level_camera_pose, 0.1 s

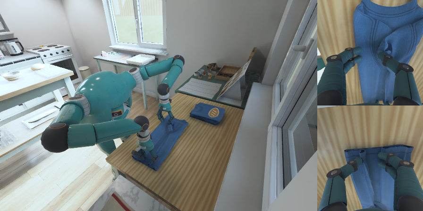R -85 656 481, 5 100 -4, -82 6 56, 37, tips 0 -28 145, 12 27 146, -12 26 146. L 19 642 770, 4 100 -3, 82 -5 -57, 37, tips 0 27 145, 12 -27 147, -12 -26 146. Base. Camera 687, -3 56 83, 100 5 0
R479664370505600496418506556037t500500500i500500500m500500500 L505660442504600497582495443037t500500500i500500500m500500500 B500500500

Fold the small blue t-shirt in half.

R477663371501600498417502556036i500501500 L503660444502600498582498443036m500499500
